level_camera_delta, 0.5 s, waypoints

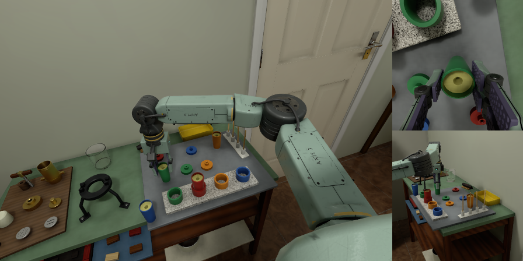R -162 510 469, 0 100 0, -100 0 1, 39. Base. Camera 596, -5 60 80, 100 8 0

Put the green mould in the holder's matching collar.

R534446433500500500496 B500500500
